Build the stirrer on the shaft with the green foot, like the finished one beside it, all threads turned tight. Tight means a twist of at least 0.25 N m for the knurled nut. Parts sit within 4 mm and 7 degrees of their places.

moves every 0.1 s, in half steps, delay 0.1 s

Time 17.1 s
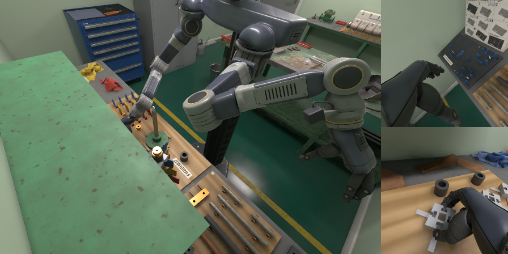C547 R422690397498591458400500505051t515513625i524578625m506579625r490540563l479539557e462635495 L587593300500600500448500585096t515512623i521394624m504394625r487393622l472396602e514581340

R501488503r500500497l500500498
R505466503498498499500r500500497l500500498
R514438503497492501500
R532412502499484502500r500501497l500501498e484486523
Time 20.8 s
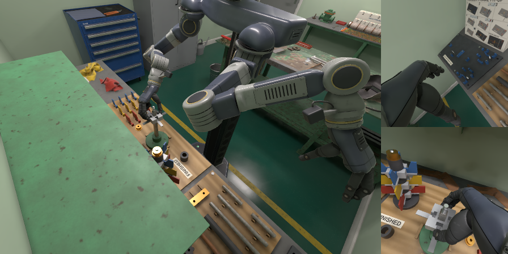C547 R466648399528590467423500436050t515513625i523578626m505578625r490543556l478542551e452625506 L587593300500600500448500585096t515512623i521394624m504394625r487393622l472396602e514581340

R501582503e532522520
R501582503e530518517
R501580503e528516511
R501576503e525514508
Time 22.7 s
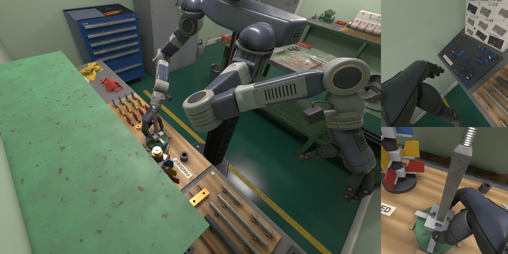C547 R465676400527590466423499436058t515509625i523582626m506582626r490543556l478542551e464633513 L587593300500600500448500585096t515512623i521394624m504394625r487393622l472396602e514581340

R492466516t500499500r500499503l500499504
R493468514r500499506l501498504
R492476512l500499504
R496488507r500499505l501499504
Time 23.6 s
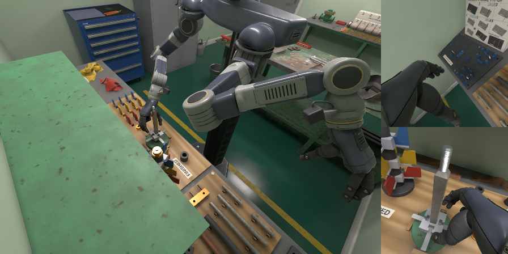C547 R463669402527590467423499436065t515507625i523587626m507586626r490540566l478539560e461629516 L587593300500600500448500585096t515512623i521394624m504394625r487393622l472396602e514581340

R501500503
hold
R499500502
hold
R501500503
hold
R496496503502502501500t500508500i500493500m500491500
R487490505506504501500t500511500i500489500m500488500
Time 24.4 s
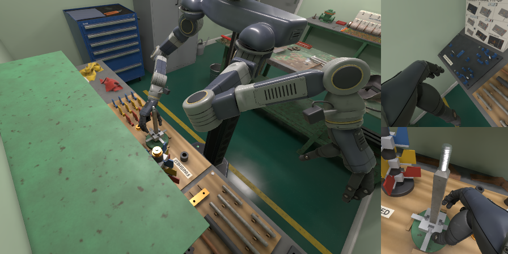C547 R463669402527590467423500436065t515507625i523587626m507586626r490540566l478539560e461629516 L587593300500600500448500585096t515512623i521394624m504394625r487393622l472396602e514581340

R469484509513504500500t500511500i500490500m500488500
R446474516519506498500t500510500i500488500m500487500e449462482
R428470525518504495500t500510500i500489500m500494500
R419472534514498494500t500509500i500494500m500494500
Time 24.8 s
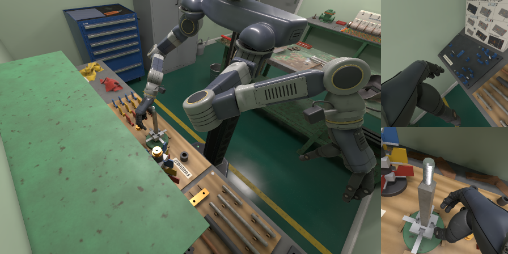C547 R456666404527593474421506439039t515519625i523574626m507572626r490540566l478539560e455625513 L587593300500600500448500585096t515512623i521394624m504394625r487393622l472396602e514581340

R417482542508494493500t500504500i500496500
R422492551502490492500t500501499i500497499m500498499
R427504558495490491500t500502500i500498500m500499500
R433516560492492494500e513482551
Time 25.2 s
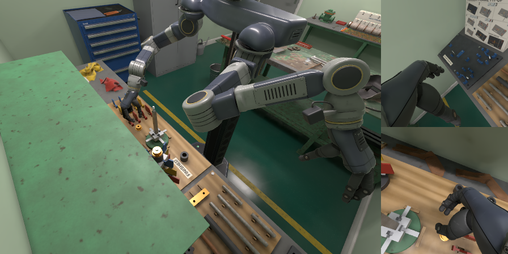C547 R438663412533593482424514436025t515526625i523566626m507566625r490540566l478539560e449615518 L587593300501600500448500585096t515512623i521394624m504394625r487393622l472396602e514581340

R440528564490494497500e525494550
R447538568488498503500e537508547
R456544567486500506500
R463546566487502509500
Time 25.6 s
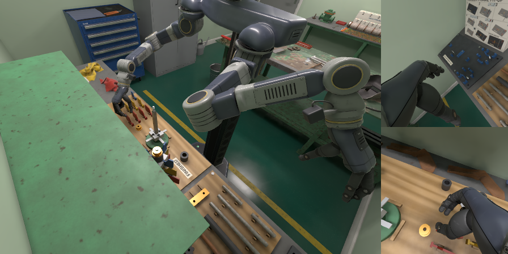C547 R426667424536591478427512432023t516528625i523566626m507566626r490540566l478539560e454614529 L587593300500600500448500585096t515512623i521394624m504394625r487393622l472396602e514581340

R475538557490502511500
R485526539496502509500
R494514522497502505500
R498506508
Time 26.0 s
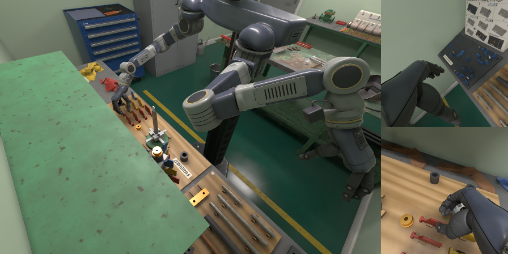C547 R418676437529590469426501433023t516528625i523566626m507566626r490540566l478539560e464619536 L587593300500600500448500585096t515512623i521394624m504394625r487393622l472396602e514581340

hold
hold
hold
hold
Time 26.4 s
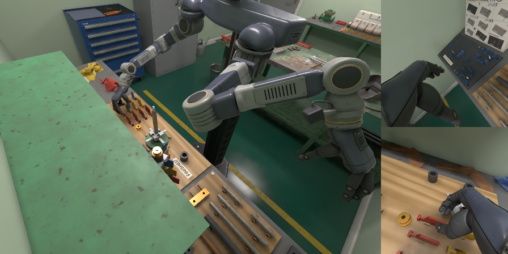C547 R417677438528591468425500433023t516528625i523566626m507566626r490540566l478539560e465619536 L587593300501600500448500585096t515512623i521394624m504394625r487393622l472396602e514581340

hold
hold
R503498499
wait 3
R506514496t499506500i500493500m500494500
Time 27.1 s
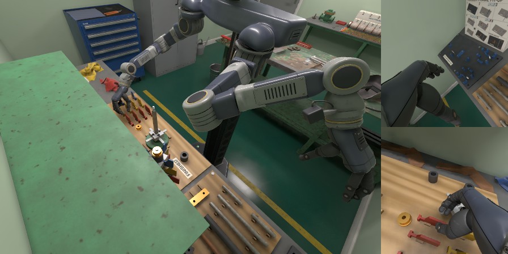C547 R417677437528591468425500433023t516528625i523566626m507566626r490540566l478539560e465619536 L587593300501600500448500585096t515512623i521394624m504394625r487393622l472396602e514581340

R511528492499500502500
R512534490t500506499i500493499m500494499
R512532490t500506499i500493499m500494499e500510487
R511526492t500505500i500494500m500494500
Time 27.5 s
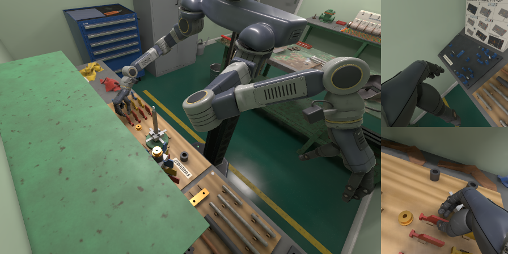C547 R419682436528591468426499433011t515534625i523559626m507560626r490540566l478539560e466622534 L587593300501600500448500585096t515512623i521394624m504394625r487393622l472396602e514581340

R507518495
Rt500499500i500499500m500495500
R502502501t500504499i500497499m499498499
Rt501510497i499495498m499497498r500500498l501501498
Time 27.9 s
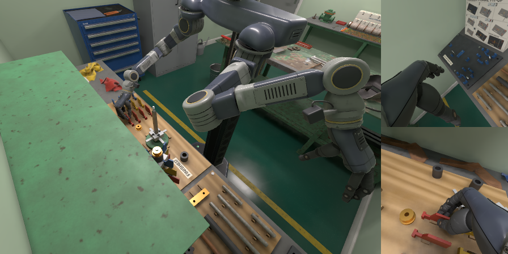C547 R420686434528591468425499433003t515536625i524554626m507554626r490540566l478539560e466623533 L587593300500600500448500585096t515512623i521394624m504394625r487393622l472396602e514581340

Rt501515495i499493498m499496497r500500497
Rt501515494i498493497m500495497l501500497
Rt501515495i498492497m500493497r500500497l501500497
Rr500500497
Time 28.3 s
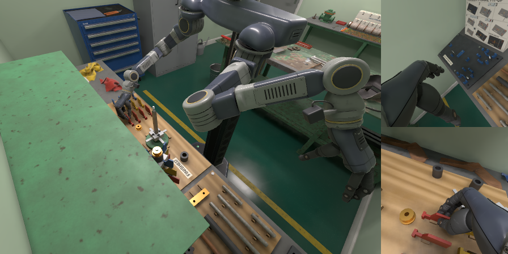C547 R420686434528591468425499433000t515538624i524554626m506554625r490540563l479540557e466623533 L587593300500600500448500585096t515512623i521394624m504394625r487393622l472396602e514581340

Rt502514495l500500498
R502494501r500500497l500500498
R504486502500498500500
R506470501500492500500r500501497l500501498
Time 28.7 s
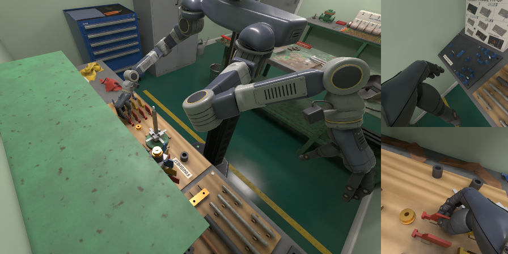C547 R420686434528591468425499433000t515538624i524553626m507554625r490540560l479539554e466623533 L587593300501600500448500585096t515512623i521394624m504394625r487393622l472396602e514581340

R513458502500484500500
R526450502502466501500
R536450500502448501500r500501498l500501499
R544452497502436501500
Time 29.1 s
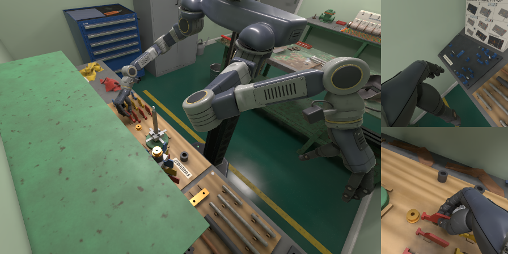C547 R423678435531591473435500424000t515538624i524553626m507554625r490541558l479540552e463619535 L587593300501600500448500585096t515512623i521394624m504394625r487393622l472396602e514581340

R547454499502430501500
R550458498502426501500r499501499l500501499e451470472
R552462499502424501500e447468463
R552464499502424501500e449470455
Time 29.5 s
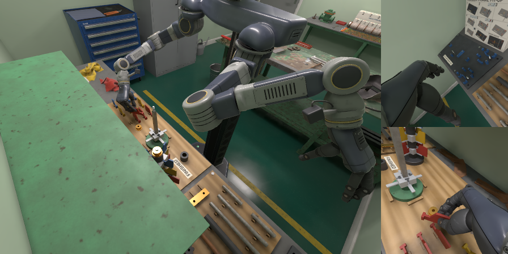C547 R433669435539592493481501402000t515538624i524553626m507554625r490542556l478541551e454613531 L587593300501600500448500585096t515512623i521394624m504394625r487393622l472396602e514581340

R552468499502424501500e449472449
R550470498501424503500e451472440
R550474498501424503500e457474434
R550478498502424501500e459472429
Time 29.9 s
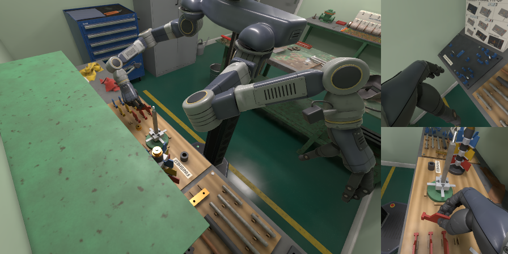C547 R444662435535592517538502407000t515538624i524553626m507554625r489543556l478542551e444607520 L587593300501600500448500585096t515512623i521394624m504394625r487393622l472396602e514581340

R547484499504424502500
R546486498503424504500
R546488496501424503500e477480420
R545490495501422503500e482478418
